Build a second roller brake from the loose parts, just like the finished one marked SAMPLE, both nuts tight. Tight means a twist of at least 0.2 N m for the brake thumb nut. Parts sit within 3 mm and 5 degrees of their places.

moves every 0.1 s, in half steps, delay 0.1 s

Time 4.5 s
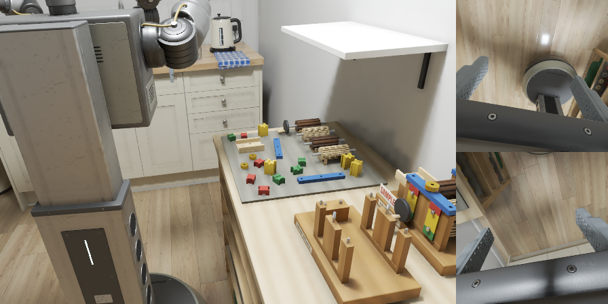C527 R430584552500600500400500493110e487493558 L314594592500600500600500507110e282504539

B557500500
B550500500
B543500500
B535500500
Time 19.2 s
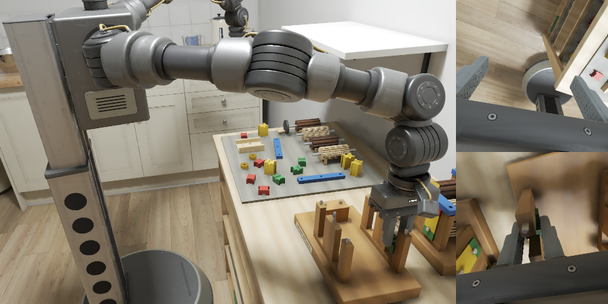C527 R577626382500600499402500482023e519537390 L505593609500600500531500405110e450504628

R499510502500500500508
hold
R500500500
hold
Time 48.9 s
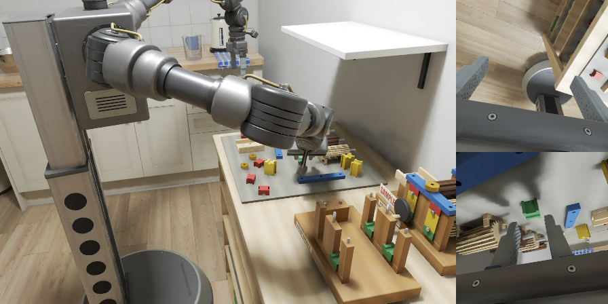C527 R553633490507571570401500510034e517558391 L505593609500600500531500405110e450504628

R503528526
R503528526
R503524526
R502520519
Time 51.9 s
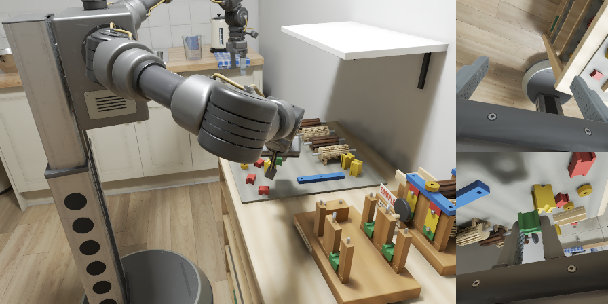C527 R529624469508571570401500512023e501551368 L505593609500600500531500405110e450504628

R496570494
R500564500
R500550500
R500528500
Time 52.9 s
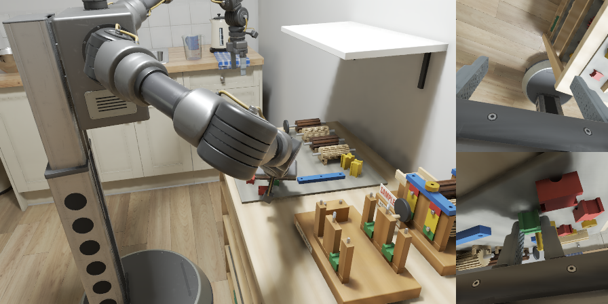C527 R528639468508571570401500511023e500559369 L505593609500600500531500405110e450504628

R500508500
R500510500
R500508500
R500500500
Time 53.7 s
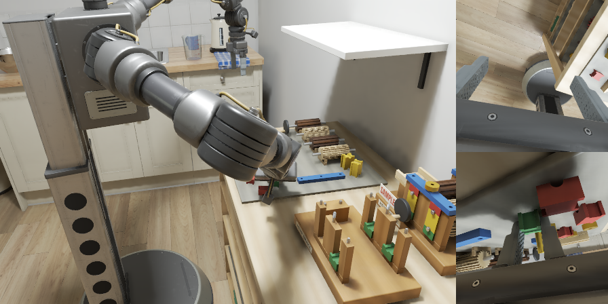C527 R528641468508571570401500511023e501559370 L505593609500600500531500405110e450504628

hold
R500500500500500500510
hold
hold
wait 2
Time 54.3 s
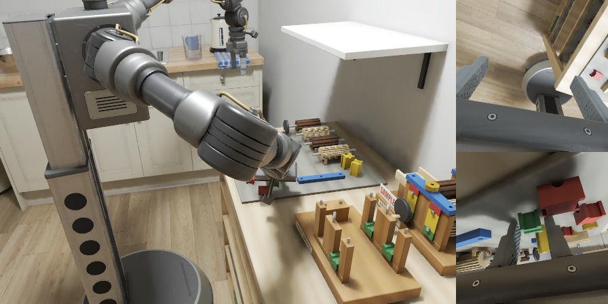C527 R528641468508571570401500511033e501559370 L505593609500600500531500405110e450504628

hold
R498498499481500502500
R499498497460500504500
R499494497445500506500
R500496496438500507500
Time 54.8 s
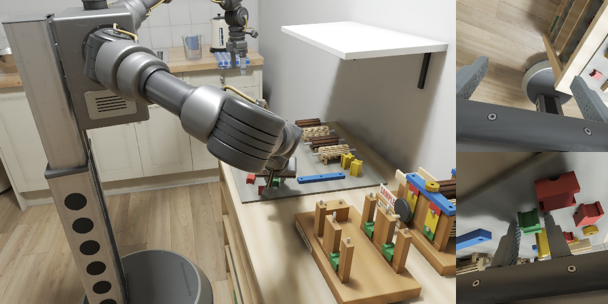C527 R528640467506584554401500511033e507556376 L505593609500600500531500405110e450504628

R500496496434500507500
R501494494434498507500e588454642
R502494492439500505500
R501494494448500505500
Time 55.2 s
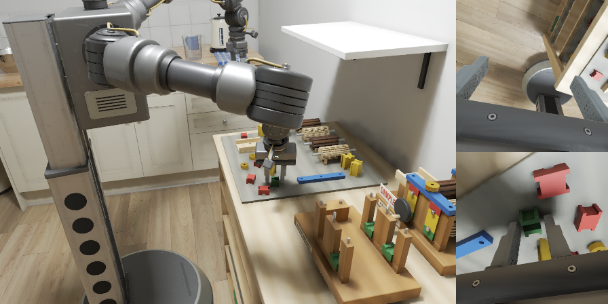C527 R528639466501599515401500511033e523548400 L505593609500600500531500405110e450504628

R500496496465500503500
hold
hold
hold
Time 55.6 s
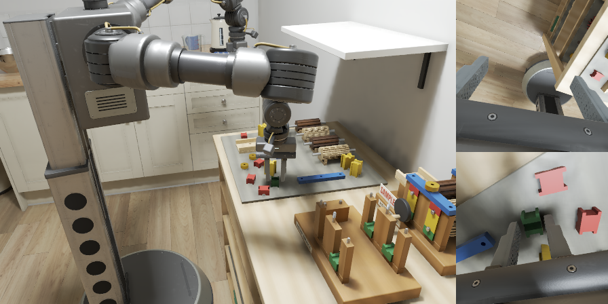C527 R528639466500600500401500511033e527546410 L505593609500600500531500405110e450504628

hold
R499506502
R498510504500502500467
R499508502
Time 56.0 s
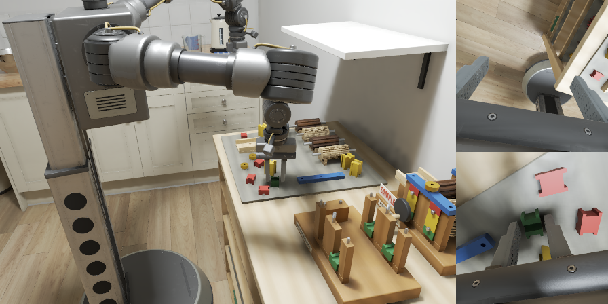C527 R528640466500600500401500511033e527546411 L505593609500600500531500405110e450504628

hold
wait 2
R500500500
R500502500
hold
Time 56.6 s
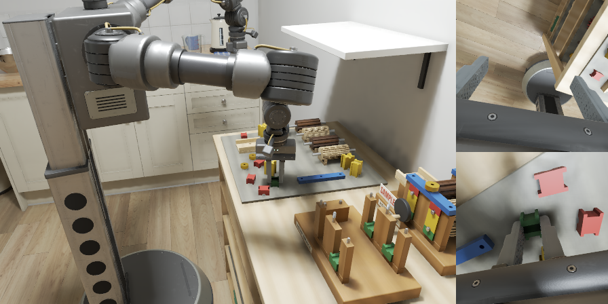C527 R528640466500600500401500512023e527547411 L505593609500600500531500405110e450504628

R500502500
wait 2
R500484500
R500462500e502458496
R500436496e503430495
R497424483499498502500e496414489
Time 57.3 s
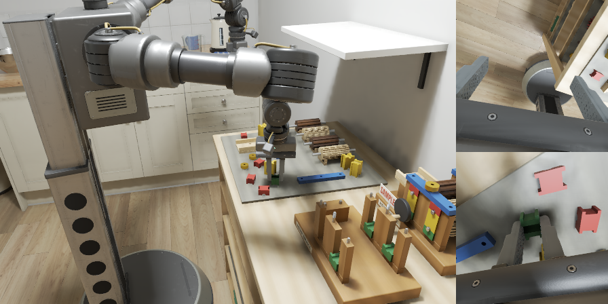C527 R528637466500600500401500512023e527544411 L505593609500600500531500405110e450504628

R498428450499494502500e483420453
R497442416499490502500
R501452391500488500500
R504456384500486500500
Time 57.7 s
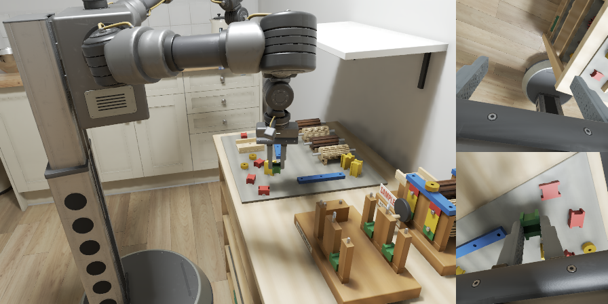C527 R528622455500600500400500507023e521528397 L505593609500600500531500405110e450504628

R512456381500486500500e436478392
R517456386498488499500e433464406
R523456386497488501500e434470418
R529454389497488501500e436484426
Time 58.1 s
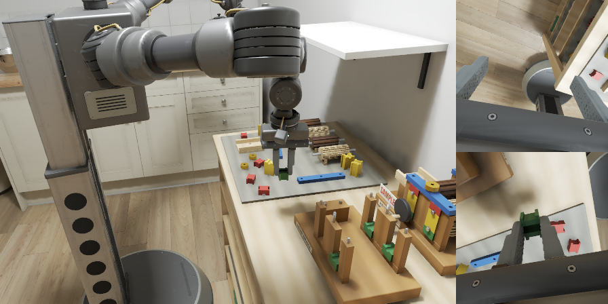C527 R530614432501600500400501498023e508523377 L505593609500600500531500405110e450504628

R536458388500486500500e439498434
R542460389500486500500
R547462392498488499500e460494464
R550468400498488499500e472486479
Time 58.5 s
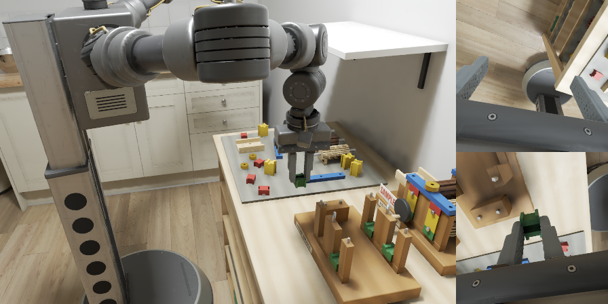C527 R537606410500600501401500489023e497523366 L505593609500600500531500405110e450504628

R545490419498490499500
R537514440498492499500
R521534468
R509538487
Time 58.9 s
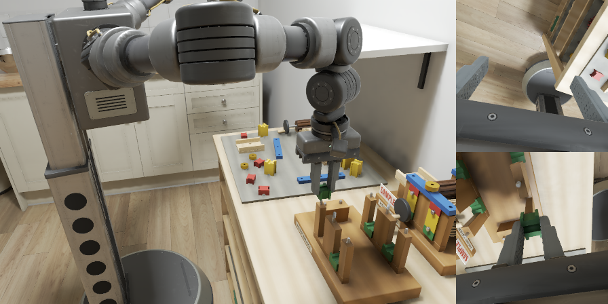C527 R544604396500600501401500483023e495522364 L505593609500600500531500405110e450504628

R501530498
R500516500
R499506502
hold
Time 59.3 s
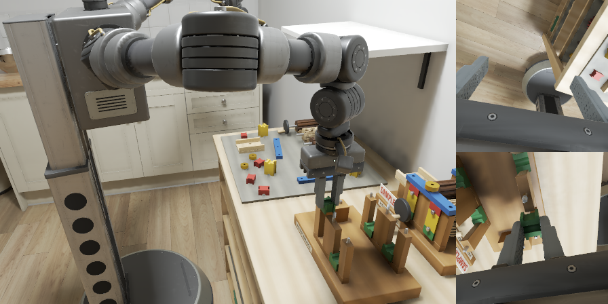C527 R546610394500600500402500482023e496524364 L505593609500600500531500405110e450504628

hold
hold
R500500500
R500502500
R500506500
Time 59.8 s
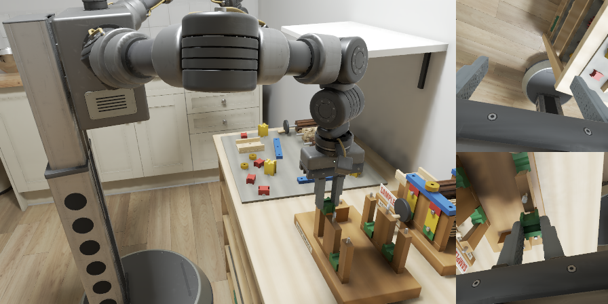C527 R546610394500600500402500482023e496525364 L505593609500600500531500405110e450504628

R500506500
R500508500
R500508500
R498508499
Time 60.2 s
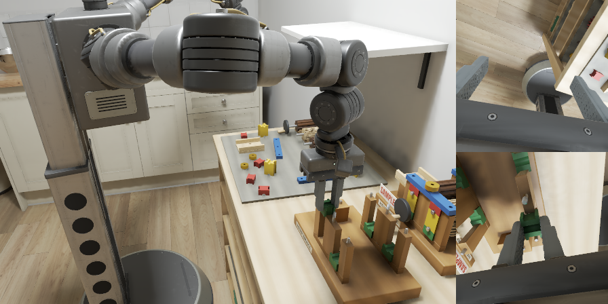C527 R546612394500600500402500482023e496525364 L505593609500600500531500405110e450504628

R498506499
R500506500
hold
R500500500
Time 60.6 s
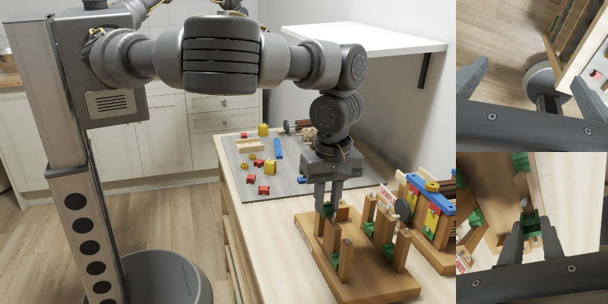C527 R546613394500600500402500482023e496526364 L505593609500600500531500405110e450504628

hold
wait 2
R500518500
R500538500
R500556500
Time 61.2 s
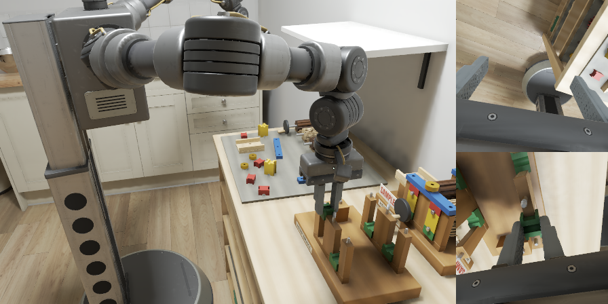C527 R546615394500600500402500482023e497526364 L505593609500600500531500405110e450504628

R500560500
R500560500
R498554499e507532504
R500540500e503530499
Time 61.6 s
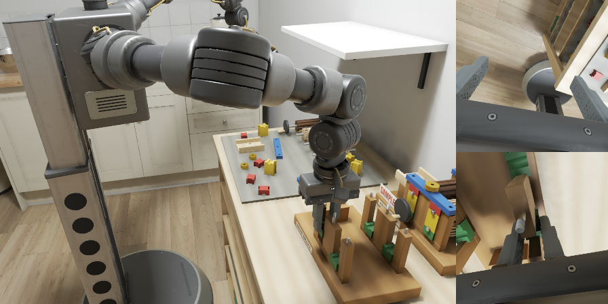C527 R546627394500600500402500482023e499530366 L505593609500600500531500405110e450504628

R500528500500500500510e503522499
R500512500500500500508e502510501
hold
hold
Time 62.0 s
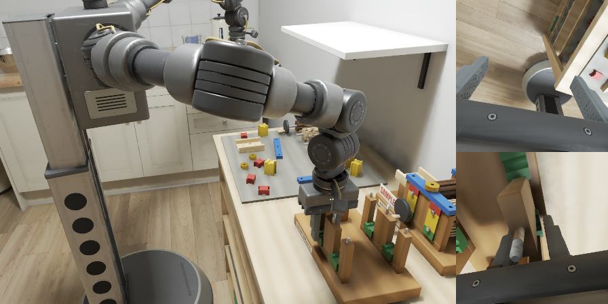C527 R546632394500600500402500482031e500535366 L505593609500600500531500405110e450504628

hold
hold
hold
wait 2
R500480500
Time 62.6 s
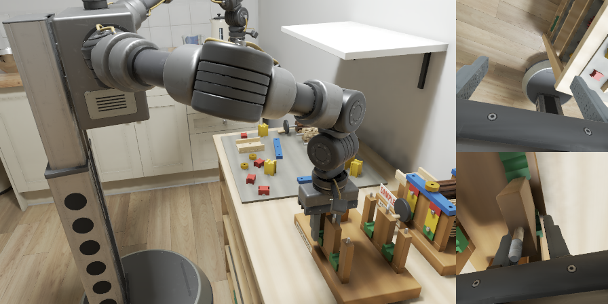C527 R546631394500600500402500482031e499535366 L505593609500600500531500405110e450504628

R500456500
R500430500
R499412502
R497404501
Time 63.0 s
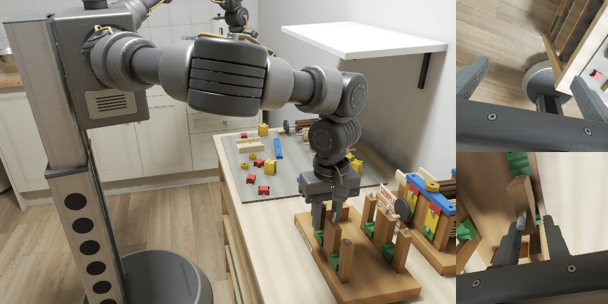C527 R546619394500600500402500482031e497531364 L505593609500600500531500405110e450504628

R499406506497498501529e495456502
R499430538493486501500e515444523
R498454575487474498500e538442548
R497484608482466496500e559454570
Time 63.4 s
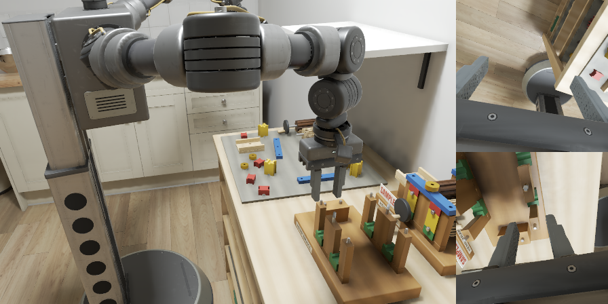C527 R545605401501600496403500474051e499522368 L505593608500600500531500405110e450504628

R501502623481462493500e572464589
R503514629481458493500e576466607
R504516627484458492500e573464623
R506514626483458489500e566468631
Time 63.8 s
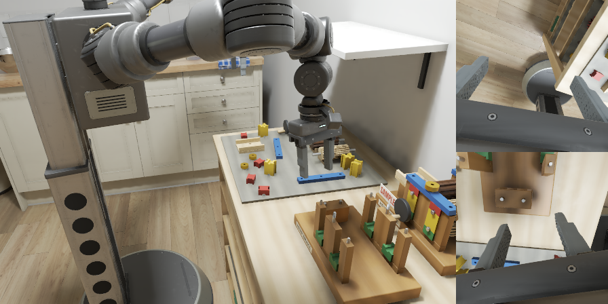C527 R546606423508599486412500452060e510516382 L505593609500600500531500405110e450504628

R508514627484460487500e560480639
R511514631485458486500e552492642
R514514632487458487500e540498643
R517514631487458485500
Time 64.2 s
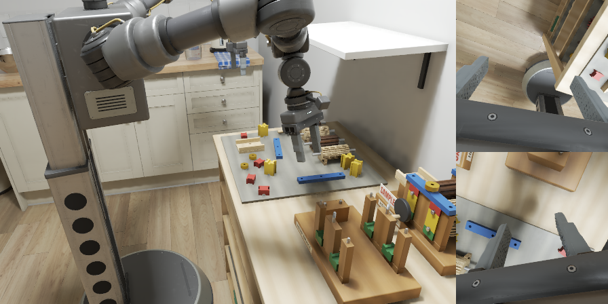C527 R548609448521595479429500429060e522512409 L505593609500600500531500405110e450504628

R518514630487460485500
R520514631490458484500
R523514632491458482500
R526514631492458480500e493516622
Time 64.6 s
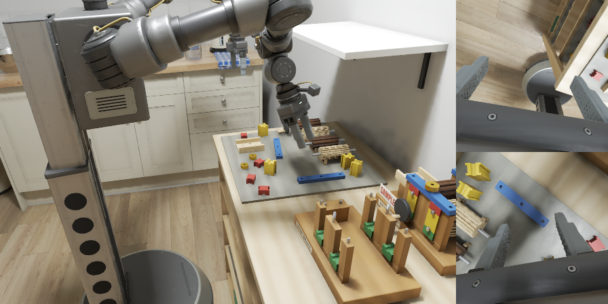C527 R552612474537591479452500412060e527514437 L505593609500600500531500405110e450504628

R527512634493458479500e486516618
R530512633496458478500e481522609
R531512634497458479500e483536592
R534512633499458479500
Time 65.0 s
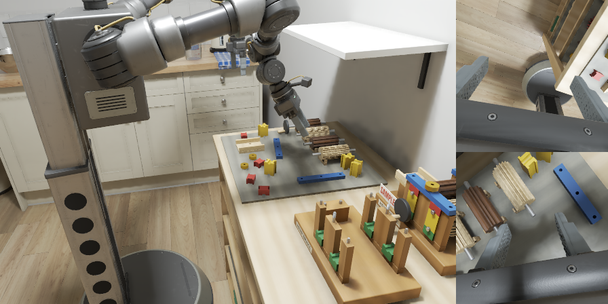C527 R558615504555583490482500402060e523519465 L505593609500600500531500405110e450504628

R535512631499458479500
R537512632500458478500e483546556
R534514624502462479500e486552547
R528526597502470483500e491558531
